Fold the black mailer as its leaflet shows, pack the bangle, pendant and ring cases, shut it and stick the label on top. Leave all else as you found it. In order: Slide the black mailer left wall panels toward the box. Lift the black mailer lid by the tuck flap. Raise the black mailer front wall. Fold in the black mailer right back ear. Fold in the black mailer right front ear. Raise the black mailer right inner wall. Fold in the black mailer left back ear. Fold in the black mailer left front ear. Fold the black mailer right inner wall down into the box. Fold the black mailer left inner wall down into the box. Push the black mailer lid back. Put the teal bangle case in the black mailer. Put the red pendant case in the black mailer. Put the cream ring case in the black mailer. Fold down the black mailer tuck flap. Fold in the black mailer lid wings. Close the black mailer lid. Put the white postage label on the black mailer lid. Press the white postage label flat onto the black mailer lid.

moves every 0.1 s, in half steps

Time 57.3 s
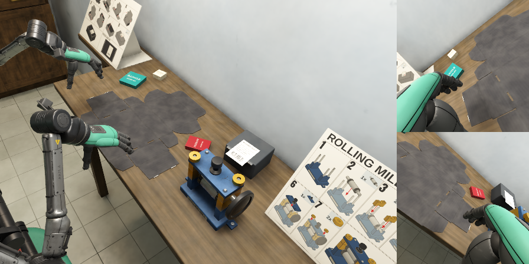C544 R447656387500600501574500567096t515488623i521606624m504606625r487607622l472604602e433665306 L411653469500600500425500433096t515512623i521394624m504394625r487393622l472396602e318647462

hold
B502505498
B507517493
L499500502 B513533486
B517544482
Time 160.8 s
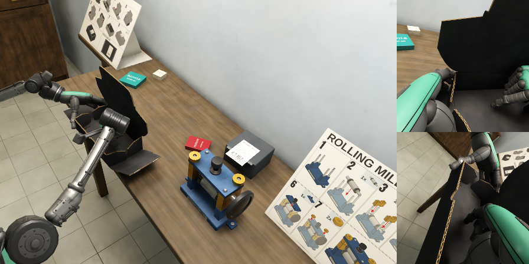C544 R443681421512599508449500586057t515498624i515595625m506543574r490540566l479539559e422657325 L421677445555560442428498430096t514527614i522378614m504378616r488383616l471392600e298675439

Rt503509501 Ll499514507
Ll497515507
L505506503499500502500t501500500l496516506
Ll496516505
Rt503510502 Ll496516504
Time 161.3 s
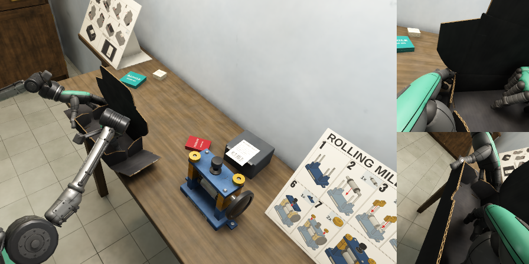C544 R443681421512599508449500586057t515498624i515596625m506543574r490540566l479539559e422657325 L421676445555560442428499430096t513527614i521378614m504378616r488383616l472409608e298675439

hold
hold
hold
hold
R502524499t501508500i500493500
R502514499t500511500i500488500
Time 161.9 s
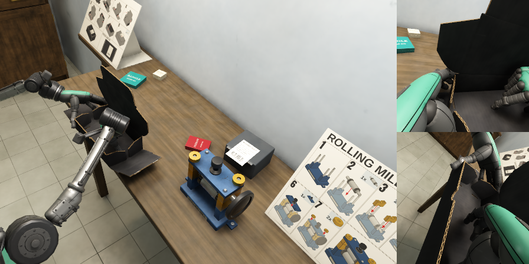C544 R443681421512599507449500586056t514498624i514596625m506543574r490540566l479539559e422657325 L421676445555560443428499430096t513527614i521378614m504378616r488383616l473416610e298675439

R502496499t500512500i500486500
R504474499t501513500i501485501
R504444499t501512500i501486500
R503422497501504502500t500511500i500488500
R504424486500510508500t500510500i500493500
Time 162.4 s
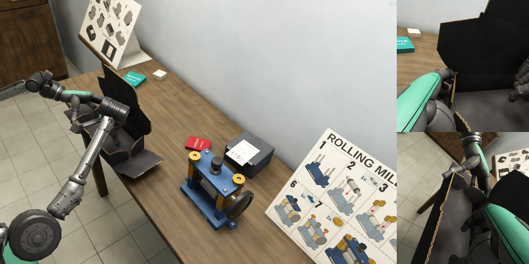C544 R444670420511599506451500587026t515517624i515574625m506543574r490540566l479539559e424653326 L421676446555560443428499430096t514527614i522378614m504378616r488383616l474418610e298675439

R508436472502516514500t500508500i500496500
R514450456504522520500t500502500i500497500e514496462 Ll499499499
R517464447503528524500t500502500e512504450 Ll501495497
R519472444504530526500t501512497i502486497m500500499r500500498l500500499 Ll502494497
R519472444504532528500t500501500i500499500m500501500r500500499l500500501 Ll502495497
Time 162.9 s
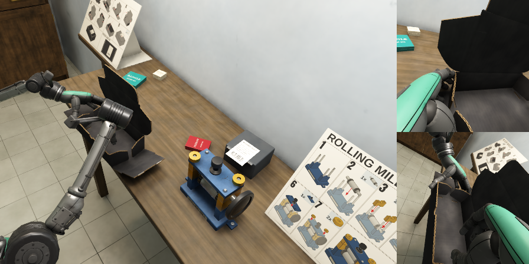C544 R447659408494599509472489595011t516528623i516565624m506543574r490540565l479539559e427652317 L421677445555560442428498430096t515527614i522378614m504378616r488383616l476413607e298675439

R516470443504532528500t501508499i501493499m500500499l501500500 Ll500498499
R516470443504530526500t500495501i499506501m500500501r500500501l500500501 Ll497503501
R516472443504530526500t500496501i499504501
R518472442504530526500 Ll495506503
R519476444504530526500 L500504500l494507503
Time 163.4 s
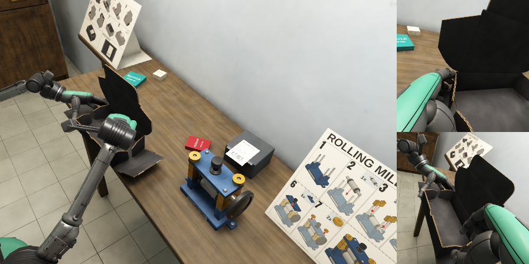C544 R450651394475595518501482598018t515524625i515570626m506543574r490540566l478539560e427656304 L422677446555560442428498430096t514527614i522378614m504378616r488383616l476413608e298675439

R522478448504530526500 Ll494507503
R532492459504530526500 Ll493509503
R543506470506532525500 Ll494511503
R553520480506532525500 Ll494511502
R558526485504530526500
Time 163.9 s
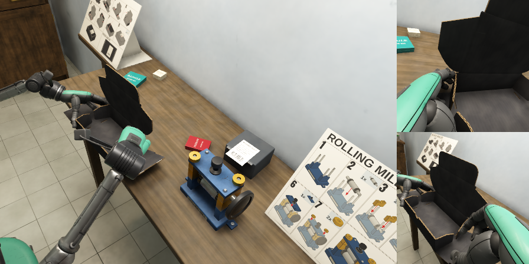C544 R459651386461587531532481593018t515523625i515570626m506543574r490540566l478539560e425658295 L422676446555560442428499430096t514527614i522378614m504378616r488383616l476421611e298675439

R561528488504530526500
R561528488504530526500
R559530487506532525500
R559530487506532525500
R559530489504532526500
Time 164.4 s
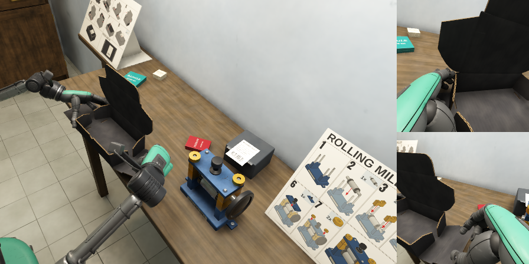C544 R474657383452575546559488580018t515523625i515570626m506543574r490540566l478539560e423660294 L422676446555560442428499430096t514527614i522378614m504378616r488383616l476422611e298675439

R555526490503528524500
R536518494502518514500
hold
R502500499500502500500
hold
hold
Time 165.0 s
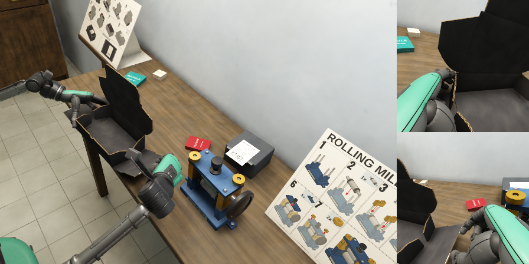C544 R480660382451570553568493573018t515523625i515570626m506543574r490540566l478539560e423661295 L422676446555560442428499430096t514527614i522378614m504378616r488383616l476422611e298675439

R503526503503498503500
R506552507506498507500
R507570510509496508500
R506562513509496508500
R492538521
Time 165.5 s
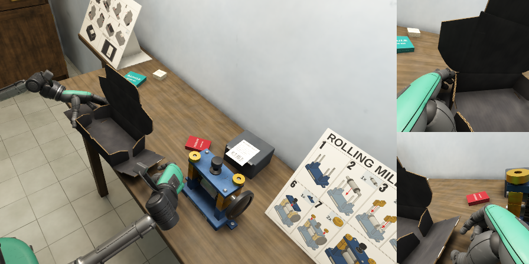C544 R481671384446564555567493574018t515523625i515570626m506543574r490540566l478539560e421664298 L422676446555560442428499430096t514527614i522378614m504378616r488383616l476422611e298675439

R476510530500500500500
R467482535494500493500
R470466532491500490500
R473456529488500489500
R473456529488500487500
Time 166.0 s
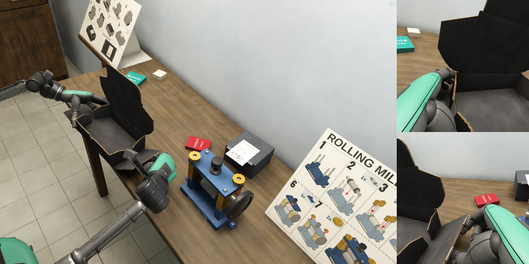C544 R475667392449569552566493575018t515523625i515570626m506543574r490540566l478539560e421664299 L422676446555560442428499430096t514528614i522378614m504378616r488383616l476422611e298675439

R470458532486500488500
R467462535486500488500
R463470538486500488500
R462478541487500485500
R462488541487500485500
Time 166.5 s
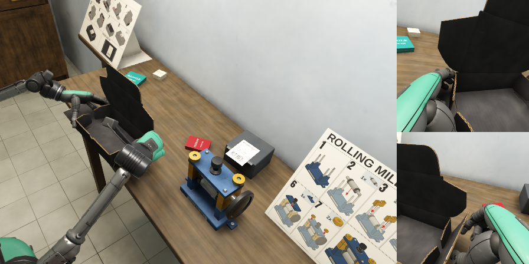C544 R466659400458580543566494575018t515523625i515570626m506543574r490540566l478539560e424661302 L422676446555560442428499430096t514527614i522378614m504378616r488383616l476422611e298675439

R461498539486500488500
R466508533488502489500
R475514526492502488500
R482516518500496485500
R490512509507486483500
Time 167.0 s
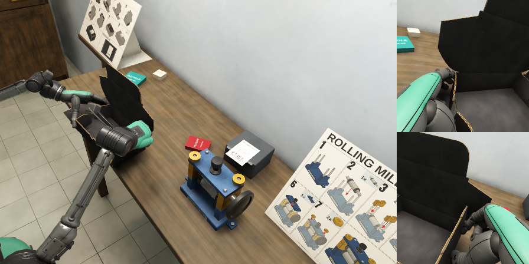C544 R459661407468588536565493576018t515523625i515570626m506543574r490540566l478539560e423661305 L422676446555560442428499430096t514527614i522378614m504378616r488383616l476422611e298675439

R493506504513476481500
R495502504517472480500
R495502504520470482500
R495504504518468482500
R493506506514466483500
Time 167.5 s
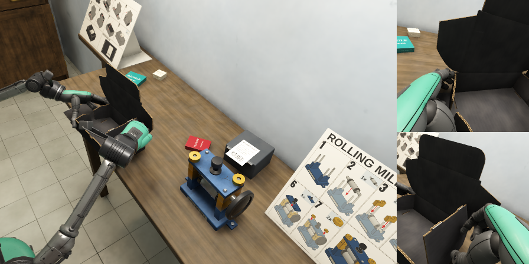C544 R459662408474587541544472586018t515523625i514570625m506543574r490540566l478539560e422664303 L421676446555560442428499430096t514527614i521378614m504378616r488383616l476422611e298675439

R492506509510464484500
R492508509508462485500i501500500 Ll499494498
R492508509506460486500
R492510509506460486500i501501500 Ll500494497
R492510509506460486500i501502500 Ll500494497
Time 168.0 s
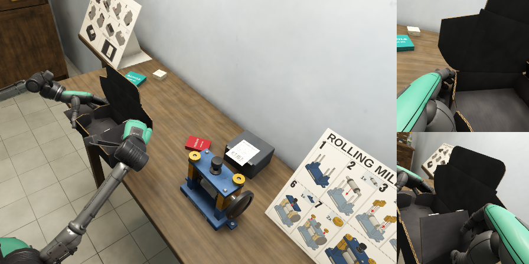C544 R458663409473588540511462592018t515523625i515569625m506543574r490540566l478539560e422663307 L421677446554560442428498430096t514527614i522377613m504378616r488383616l477418609e298675439

R492512507504460486500 Ll498492498
R493512506504462484500 Ll494493500
R493514506504462484500
R495514506506462484500i500501500 Ll494508503
R497514505504462486500 Ll494510503
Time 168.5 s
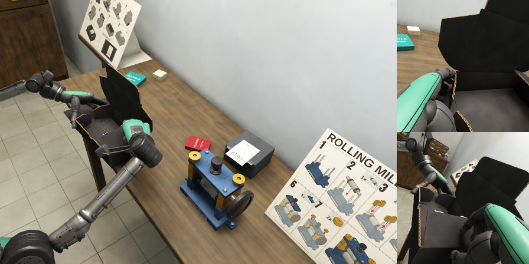C544 R456666411473590535475459588019t515523625i515571625m506543574r490540566l478539560e424658316 L421677446555560442428498430096t514527614i521377613m504378616r488383616l476412608e298675439

R497512503504462486500 Ll494511503
R497512503502462485500 Ll494512503
R497512503499464482500i500498501 Ll494511502
R497514505490470480500
R496514507482476476500
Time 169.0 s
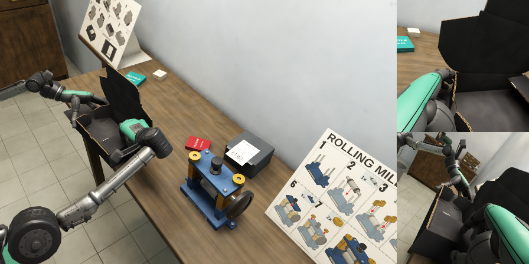C544 R456669411477593527444464575020t515523625i515572626m506543574r490540566l478539560e426650325 L421676446555560442428499430096t514527614i521378614m504378616r488383616l476421610e298675439

R494514508478480475500i500497500
R493516506474484475500
R495518506471490473500i500497499
R495520506469494472500
R495522506469498472500
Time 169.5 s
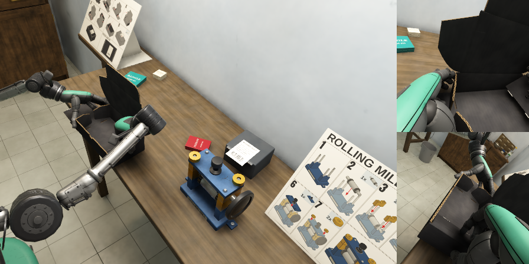C544 R455673412496600504431495572019t515523625i515570625m506543574r490540566l478539560e426643332 L421676446555560442428499430096t514527614i521378614m504378616r488383616l476422610e298675439

R495522506471500473500
R497514505482500482500
R499506502493500492500
hold
R502502499i500499500
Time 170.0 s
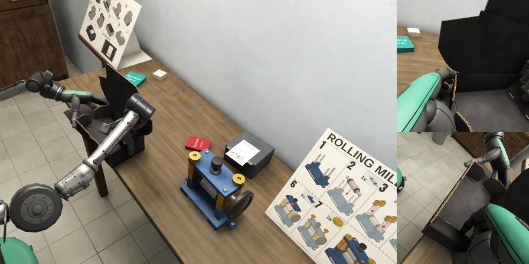C544 R455675412509599490431513571018t515523625i515569625m506543574r490540566l478539560e425641335 L421676446555560442428499430096t514527614i521378614m504378616r488383616l476423610e298675439

hold
R504500499t500506500i500501500
R503500497
R505502496t500506500
R505502496498500499500t500501499i500499500 Ll498491498
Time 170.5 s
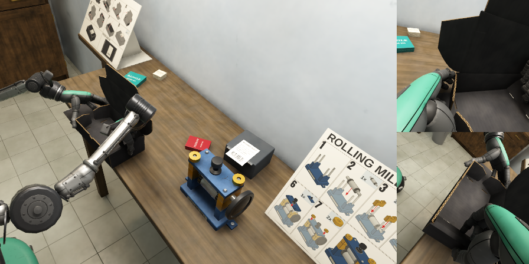C544 R455675412509599490431513571014t515528625i515571625m506543574r490540566l478539560e425641335 L421676446555560442428499430096t514527614i521378614m504378616r488383616l476423610e298675439

R507502496t500506498i501492499m500500499r500500499l501500499 Ll499492498
R505502494t500506498m500500498r500500498l501500498 Ll500492497
R505502494499500498500m500500497 Ll500492497
Rt500505499i500493499r500501498l500500498 Ll496492498
R502500499498500499500t501506499i501492499m500500498r500501498 Lt499500500l491496500
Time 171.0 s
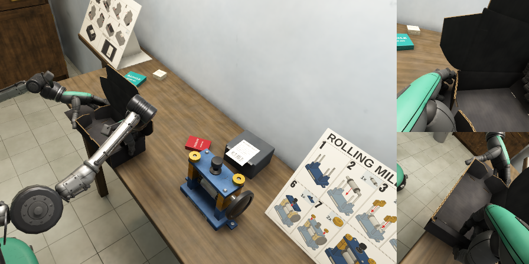C544 R456676410510599489431515571009t515532623i515568625m506543571r490540564l479540557e425641334 L422677445554560442428497430096t515527614i522378614m504378616r488383616l477411606e298675439

R500500500498500499500t501507498i501491498
R500500500503500503500t501509498i501490498m500500499l500500499 Ll494509504
R501498498512500511500t501511497i501490497m500500499r500500499 Lt501500500l493508504
R503498497520502519500t501511497i501490497l500500499 Ll492509504
R505498496523502522500t501513496i501489497m500500499r500500499 Ll494514503
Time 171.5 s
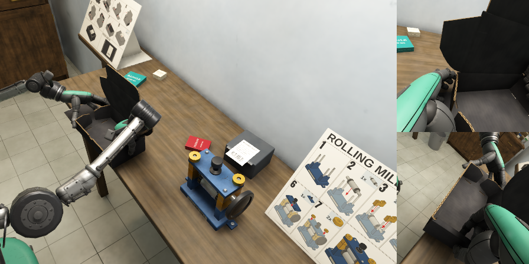C544 R456675410502600497431503572006t516533624i516563624m506544569r490541562l478540556e426642333 L422676446555560442428499431096t514528614i522379614m504378616r488383616l475414609e298675439

R505500496523500522500t501515495m500500499
R503500497521500521500t501516495i501489497r500501499l501501499 Ll494507501
R503500497521500523500t502517495i502487496m500500499r500501499
R503500497523500522500t502518494i503486495
R502500499518500518500t502518494i503485495r500500499l500500499
